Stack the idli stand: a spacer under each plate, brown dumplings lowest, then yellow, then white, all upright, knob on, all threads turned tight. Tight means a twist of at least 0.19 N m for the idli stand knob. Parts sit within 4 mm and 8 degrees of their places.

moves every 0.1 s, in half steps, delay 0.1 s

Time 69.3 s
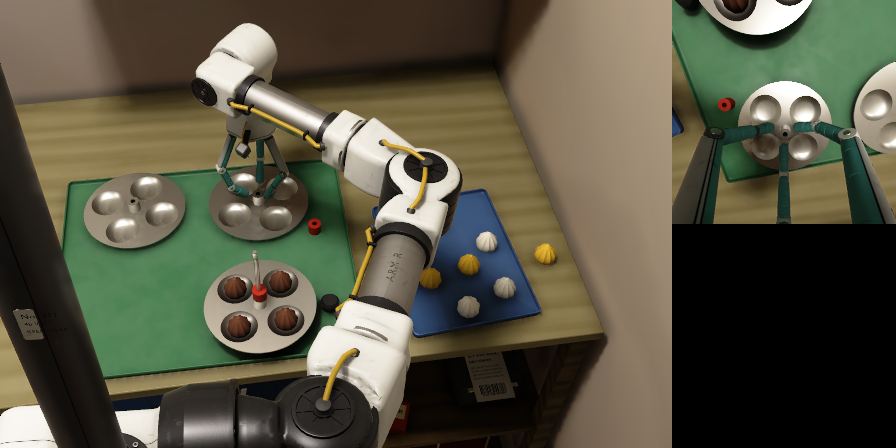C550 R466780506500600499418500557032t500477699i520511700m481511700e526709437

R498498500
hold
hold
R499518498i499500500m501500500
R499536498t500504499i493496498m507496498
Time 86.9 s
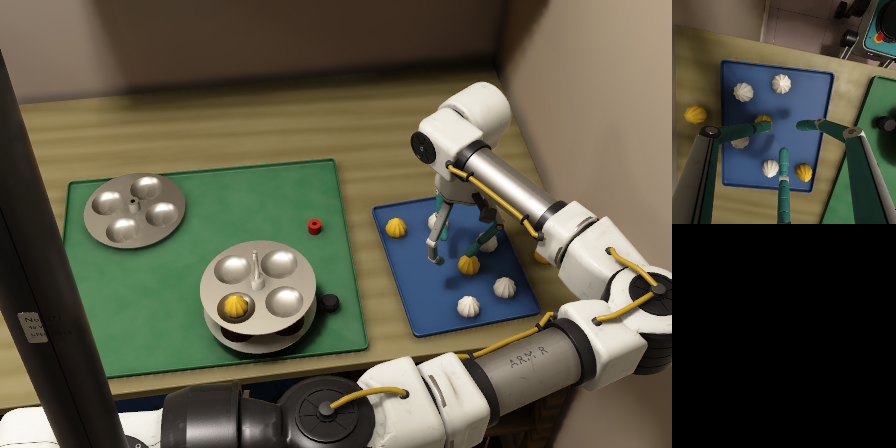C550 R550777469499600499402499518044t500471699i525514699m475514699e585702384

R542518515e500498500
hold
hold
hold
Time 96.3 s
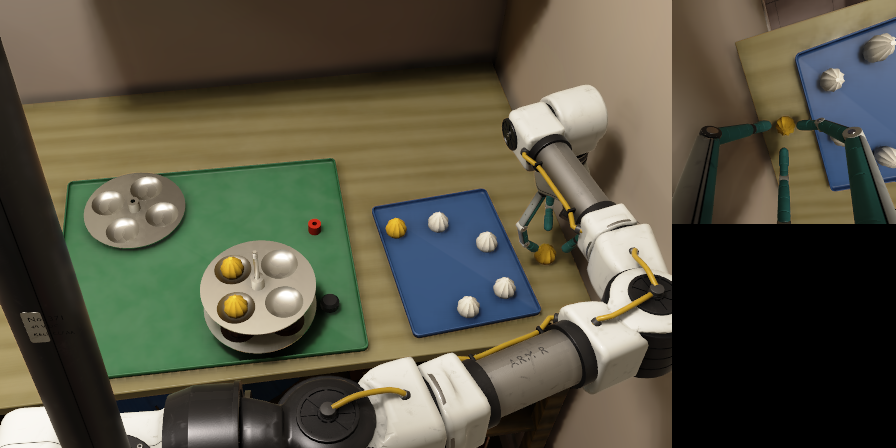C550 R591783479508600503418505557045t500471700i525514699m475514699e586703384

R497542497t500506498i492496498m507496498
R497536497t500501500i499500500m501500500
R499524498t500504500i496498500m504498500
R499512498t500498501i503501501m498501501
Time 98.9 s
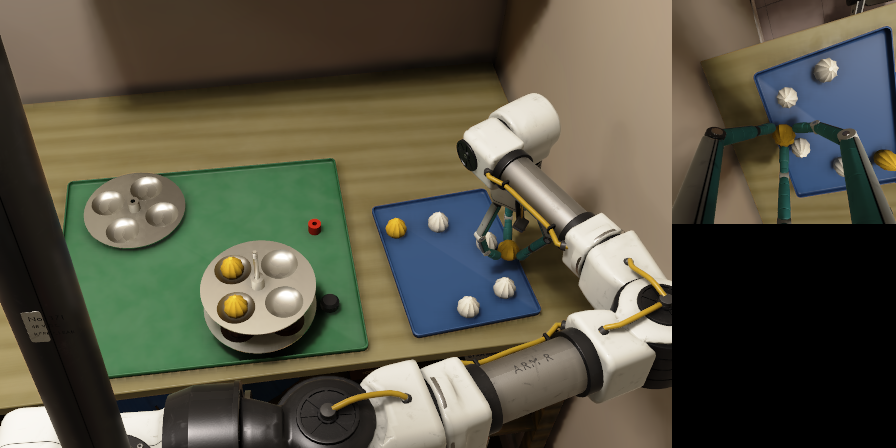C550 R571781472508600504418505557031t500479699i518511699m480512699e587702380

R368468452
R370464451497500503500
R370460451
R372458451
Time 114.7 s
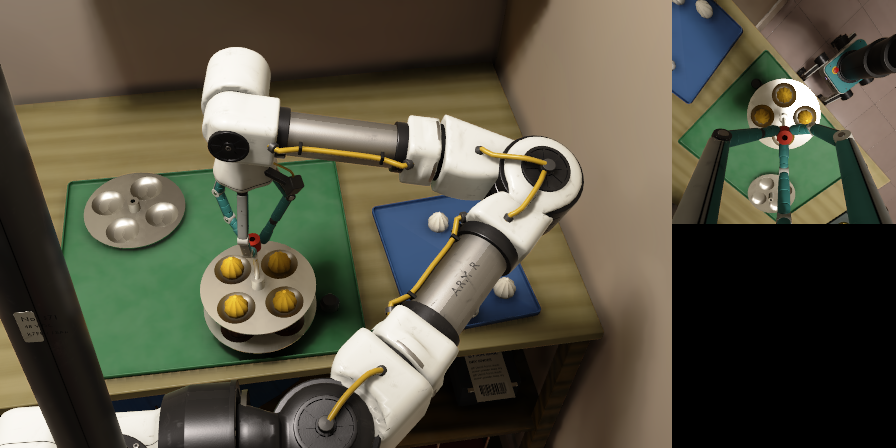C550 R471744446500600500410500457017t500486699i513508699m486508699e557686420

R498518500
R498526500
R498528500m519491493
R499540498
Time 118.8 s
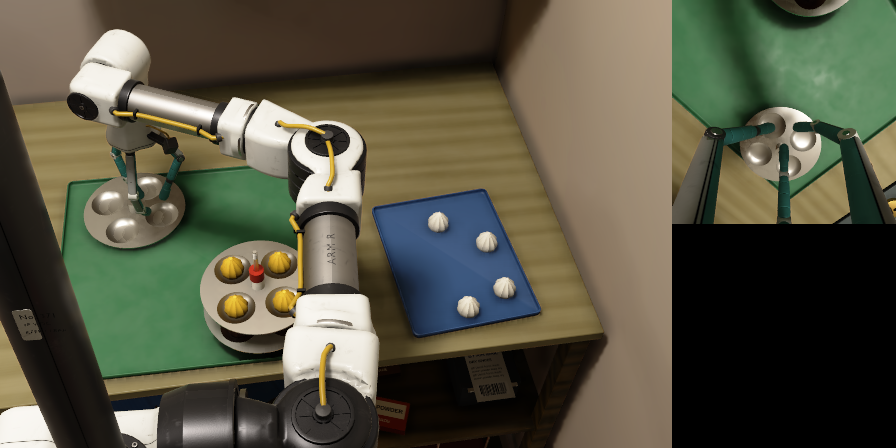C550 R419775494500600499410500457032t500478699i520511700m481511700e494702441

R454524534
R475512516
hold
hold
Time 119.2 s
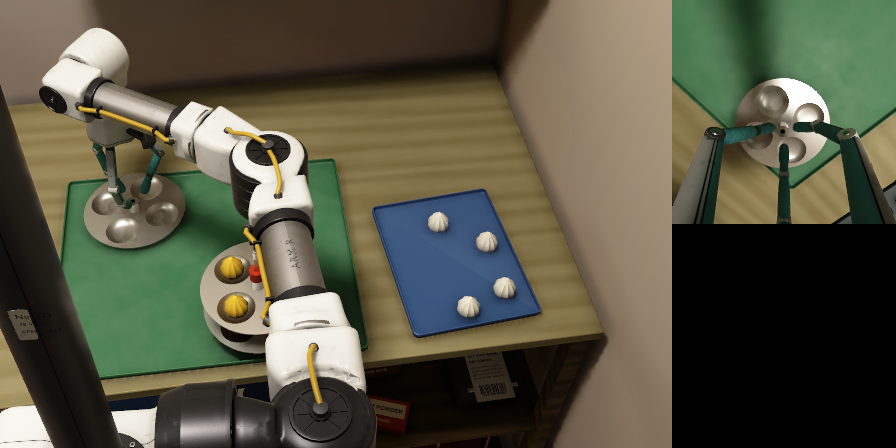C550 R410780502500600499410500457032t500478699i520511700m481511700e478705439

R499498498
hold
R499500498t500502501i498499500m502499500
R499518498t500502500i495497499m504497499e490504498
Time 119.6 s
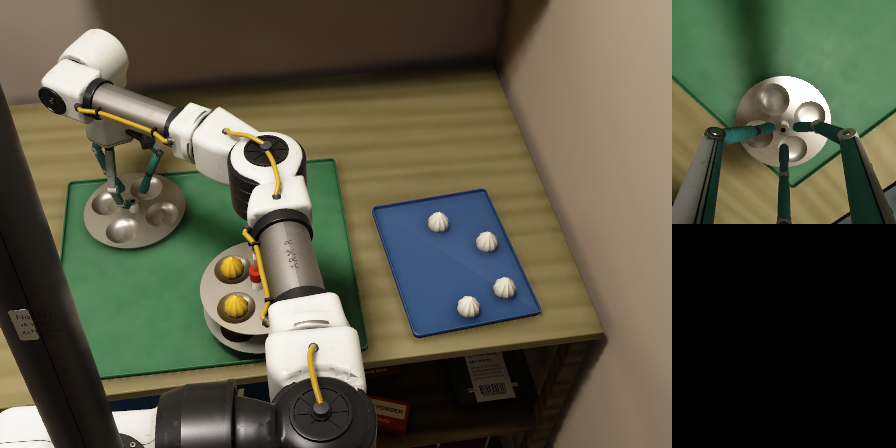C550 R410780502500600500410500457032t500478699i520511700m481511700e478705439

R500536500t500508497i488493496m511493496
R498542500t500501500i499500500m500500501
R499536498i504502501m497502501
R499522498i506504502m494504502
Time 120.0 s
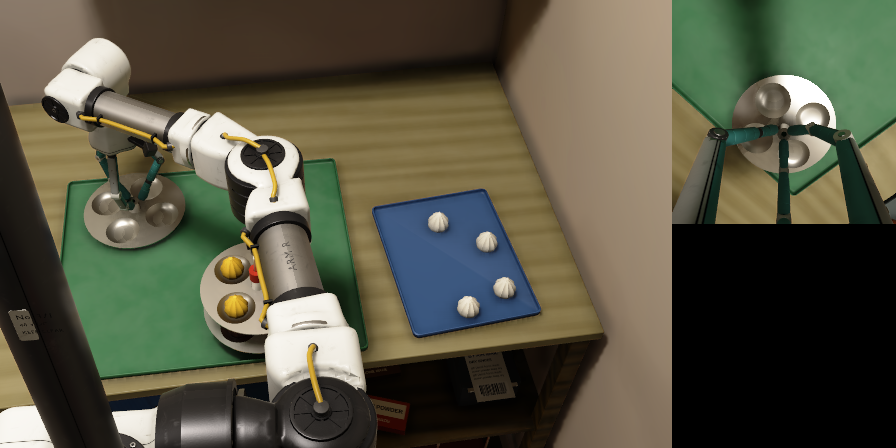C550 R410785503500600500410500457019t500482699i513507698m487507698e477706439

hold
hold
Rt500503500i498499500m502499500
Rt500505500i496497500m504498500
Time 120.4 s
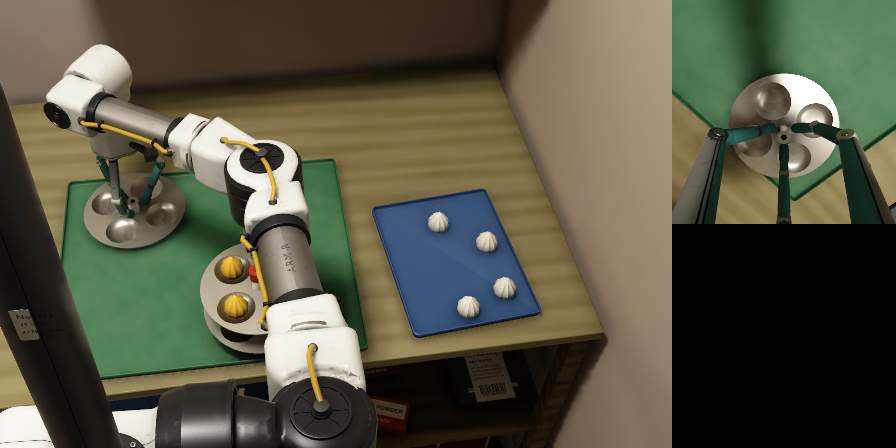C550 R410788503500600500410500457027t500480700i517510699m483510699e477708439

Rt500505500m504498500
Rt500505500i496498500m504498500
Rt500501500i499500500m504498500
Rt500504498i495497498m504497498
Rt500510496i487492495m512492495
Rt500513496i485491494m514491494
hold
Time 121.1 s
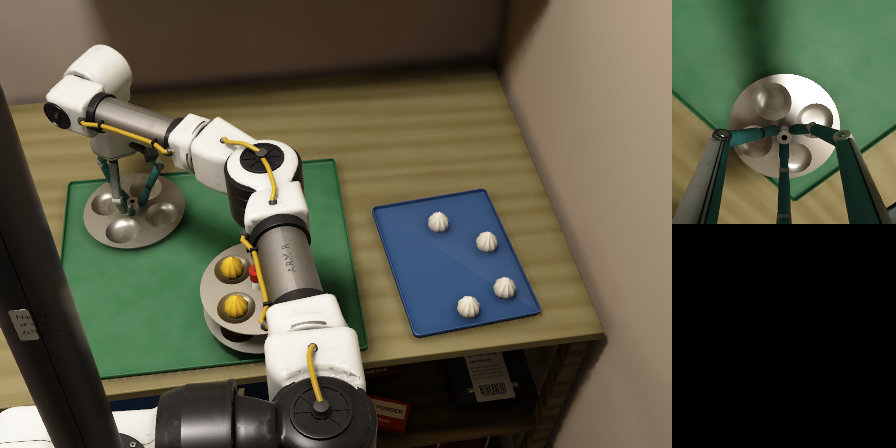C550 R410788503500600500410500457017t500486699i513508699m487508699e477708439

Rt500511496
Ri485491494m515491494
Rt500511496i485490494
Rm516491494
Rt500512496i484490493
Rm516490493
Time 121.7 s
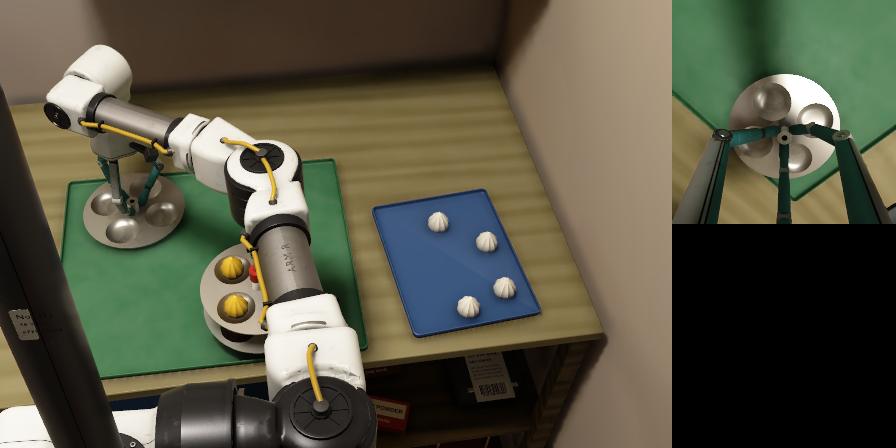C550 R410788503500600500410500457016t500487699i513507699m487508699e477708439

R500486492t500513496i483490493m517490493
R502470482i482490493
R508452459t500513495i482489492
R516442428502502500500m518489492
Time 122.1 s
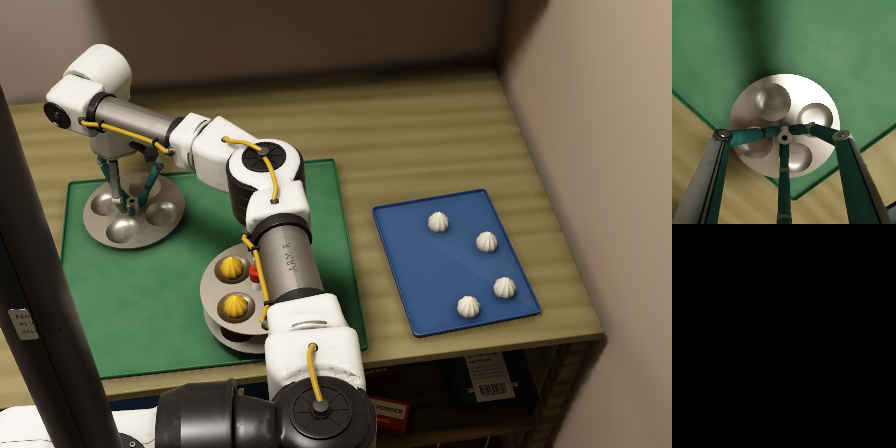C550 R410787502500600500409500458015t500487699i512507699m487508699e478707439

R524438399t500515495i480488492m519488492e602470513
R529444377i479488491m520488491e603472510
R532452364498502500500e596474504
R533456360498504500500
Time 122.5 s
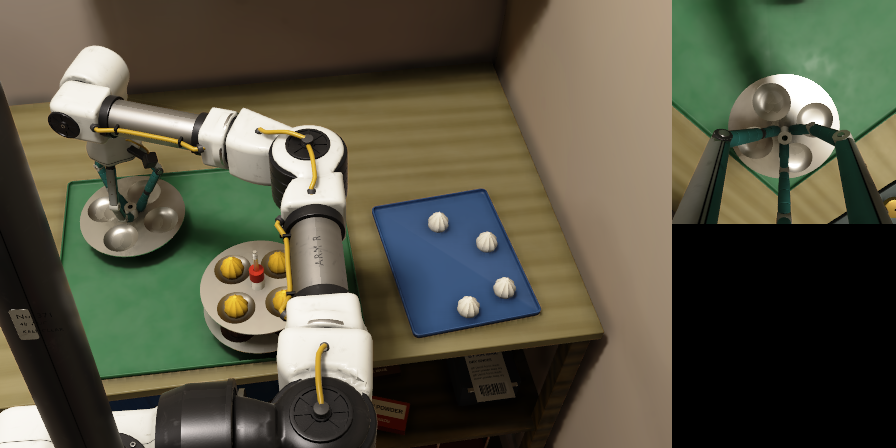C550 R413778489500600501409500458015t500487699i512507699m487508699e494703441

R536454358498506500500
R539448363498508500500
R544432377498512500500
R551412397496518499500e565454488
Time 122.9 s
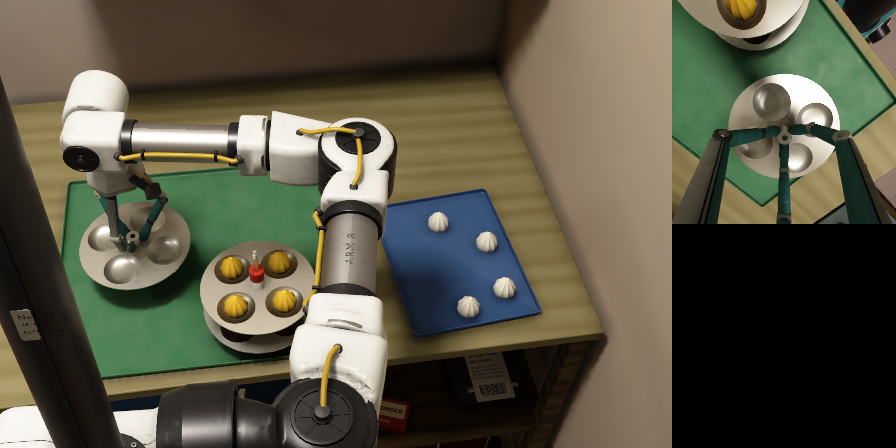C550 R419771467500600502408500461015t500487699i512507699m487508699e508699441

R559396428496524499500e562442485
R565382463496528499500e563434481
R578384485498530500500
R597396494499528498500
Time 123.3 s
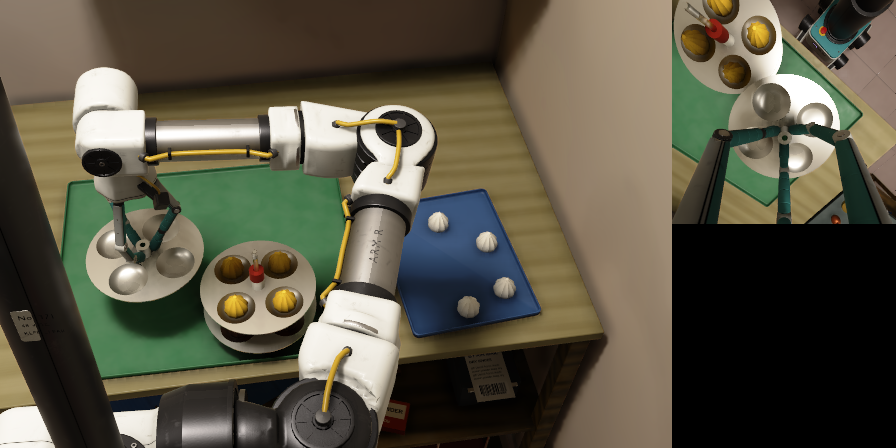C550 R429756453500600501404500472015t500487699i512507699m488508699e519691438

R615418488499522498500
R630442477499516498500
R635466470498512500500
R636482466e626504433
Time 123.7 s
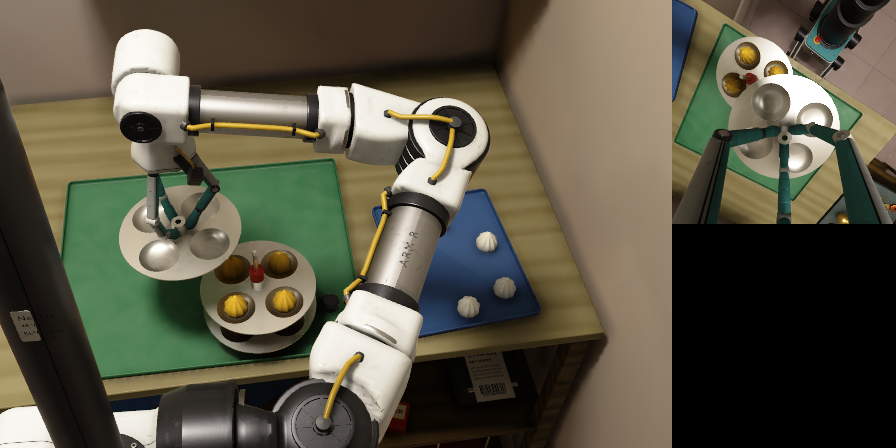C550 R446741452500600501401500485015t500487699i512507699m488508699e534684433

R621498469e614512434
R595510475e588516444
R560516482e559518461
R530512489e530510479
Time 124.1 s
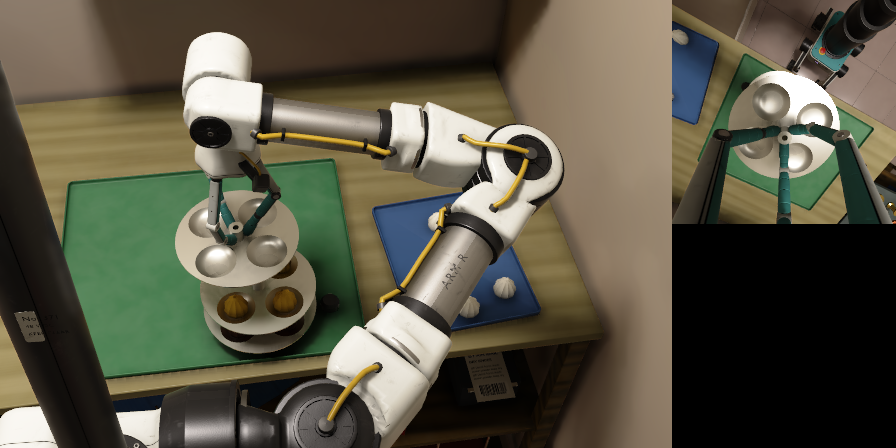C550 R467740447499600500401499488015t500487699i512507699m488508699e553685422

hold
R501498496500500498500t500514495m521489491
hold
hold
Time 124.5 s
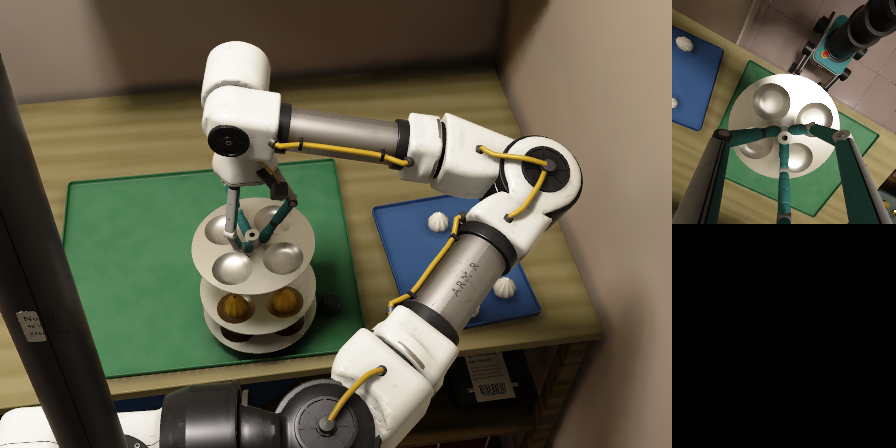C550 R471742446500600500401500488015t500487699i513507699m488508699e556686420

R498506500500506500500
R498514501500510500500
R498520501
R498518500
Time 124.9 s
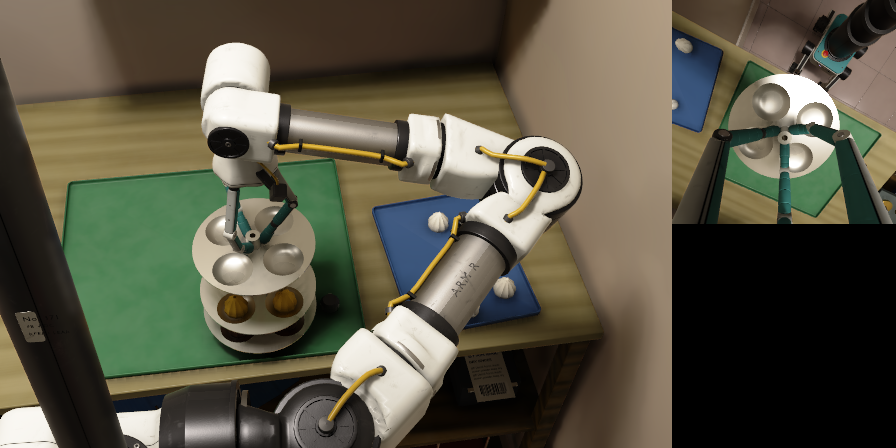C550 R471743446500600500400500490015t500487699i513507699m488508699e556687420

hold
R497504497
hold
hold
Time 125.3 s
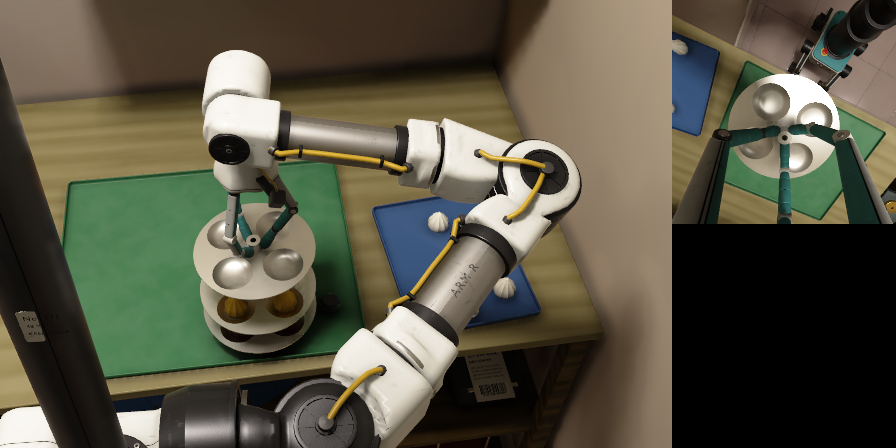C550 R471746446500600500400500492015t500487699i513507699m488508699e557688420

hold
R499514498
R499532498i478489490m520487491
R499544498
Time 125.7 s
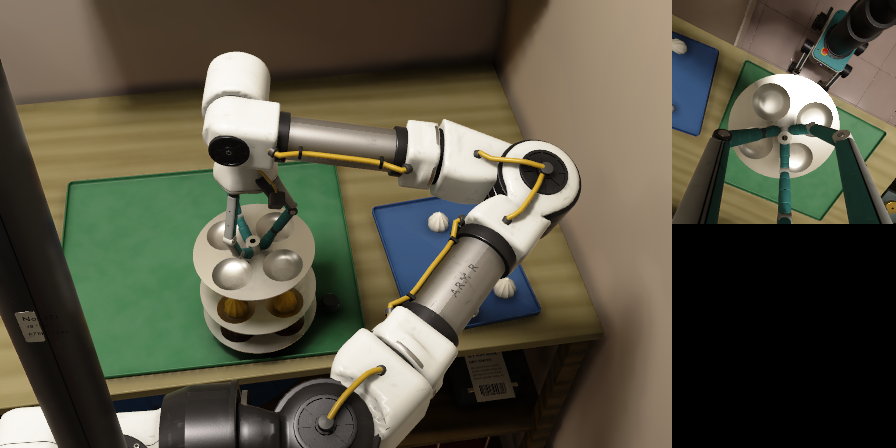C550 R471747446500600500400500492015t500487699i513507699m488508699e557688420

R499542498
R499532498
R499522498
R499512498
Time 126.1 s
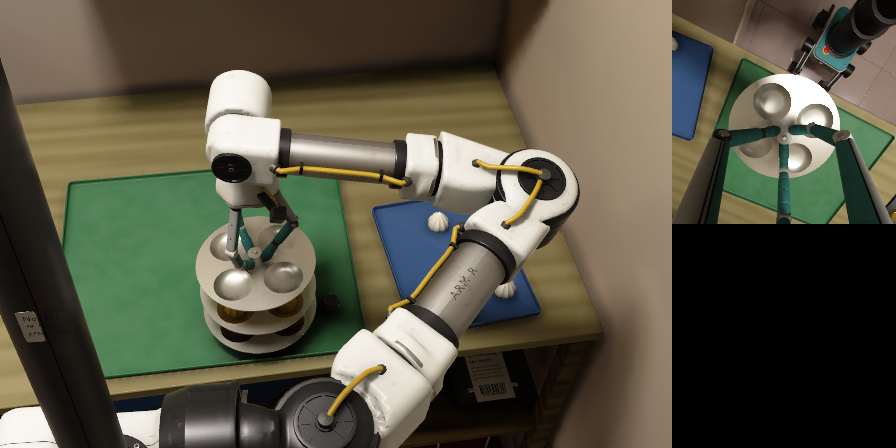C550 R471754446500600500400500492015t500487699i512508699m487507699e557692420

hold
hold
Ri479488491m522489491
hold
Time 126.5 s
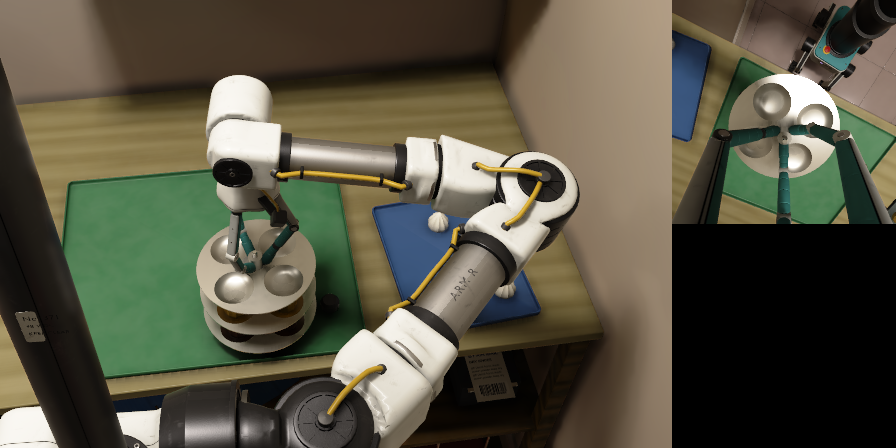C550 R471755446500600500400500492015t500487699i512508699m487507699e557693420

hold
R497498497t500507498i489494496m511494496
R497500497t500501500i499500500m500499500
Rt500499500i501501500m499500500
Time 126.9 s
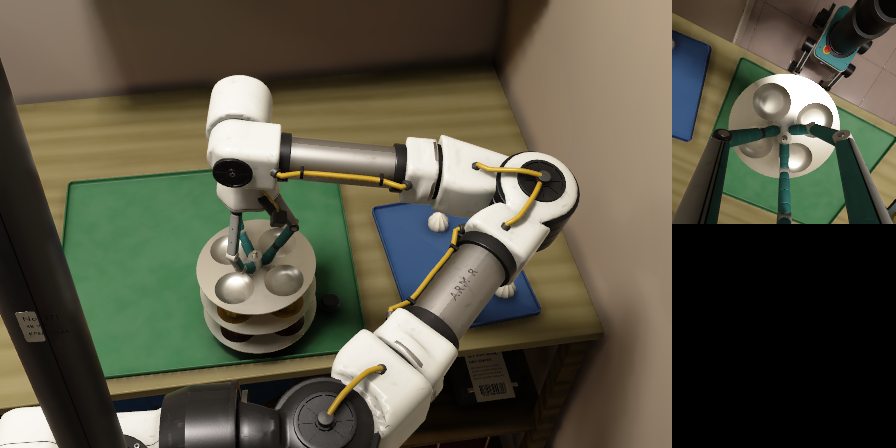C550 R471755446500600500400500492016t500487699i513508699m487508699e557693420

Rt500499500i501501500m499500500
R499498498t500498500i501501500m498500500
R500496498t500498500i502501500m498501500
R511480499t500494500i505502500m495503500
R527466501500502500500t500497500i502501500m499501500
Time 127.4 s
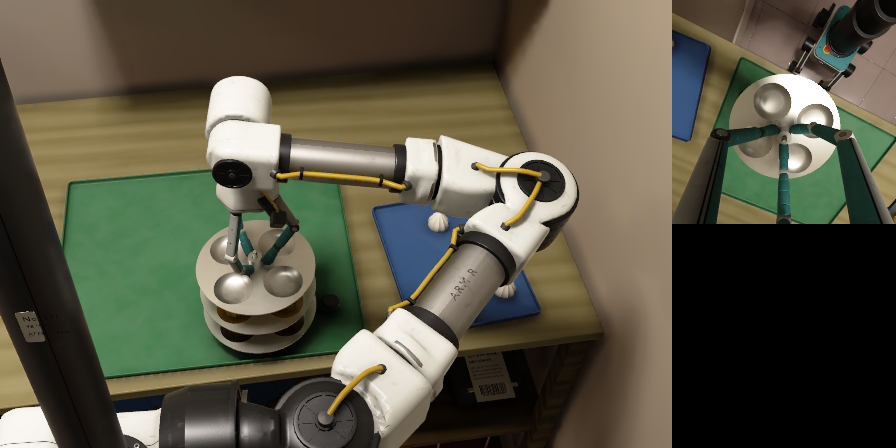C550 R471755446500600500400500492021t500484699i514509699m485509699e557694420

R560464501500504500500t500493500i505503500m495503500
R592476503500508500500t500491500i507504500m493504500e571496433
R621496504500512500500e586506412
R635512503500514500500
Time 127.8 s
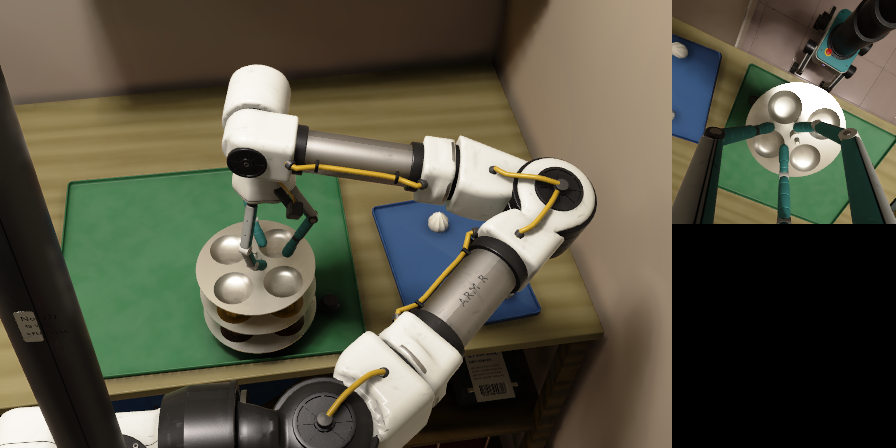C550 R479751447500600500400500494037t500475699i521513700m478512700e563692415

R640530502500516498500
R640540502500516498500
R638550502500516498500
R636554501500516498500
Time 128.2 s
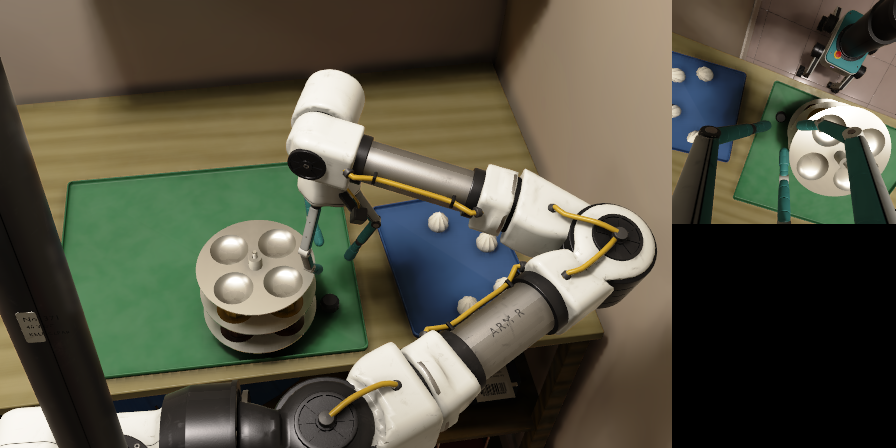C550 R501755448500600500400500503045t500471699i525514700m475514700e577695399

R634560501500518498500
R632562500500518498500
R632562500500516498500
R631562502500514498500
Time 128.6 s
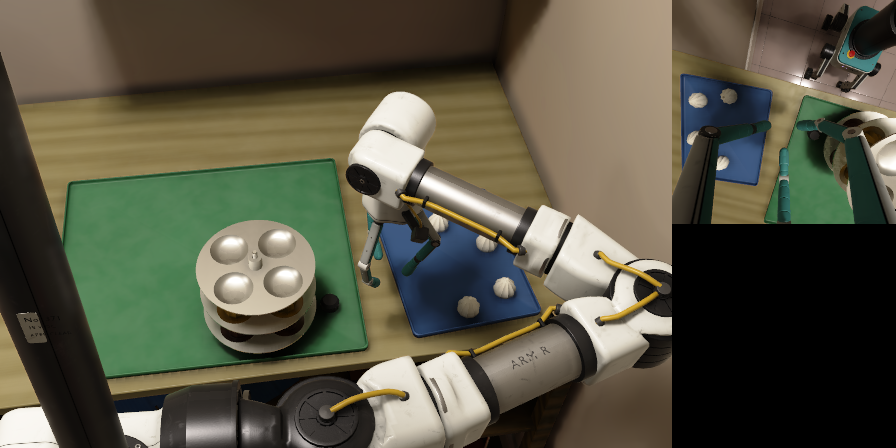C550 R523764449500600500401500512045t500471699i525514700m475514700e586700383

R631562504500514498500
R625560505500512498500
R606550504502512499500
R581536504502512499500
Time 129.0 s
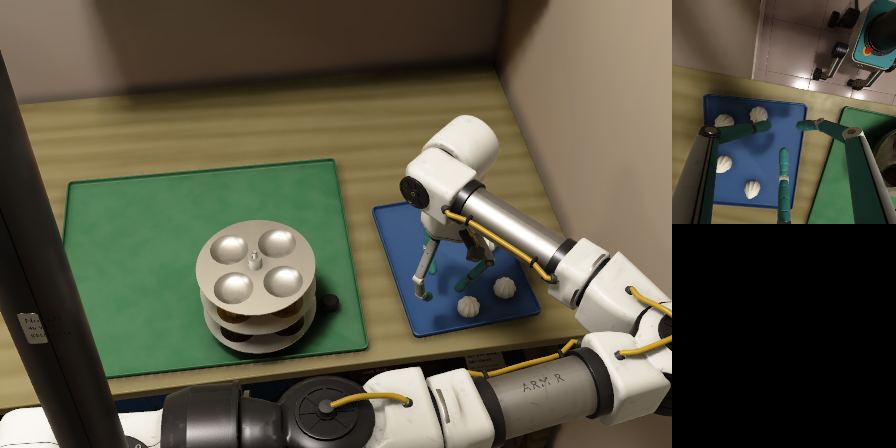C550 R542774449500600500402500519045t500471699i525514700m475514700e590701370

R549520500
hold
hold
hold
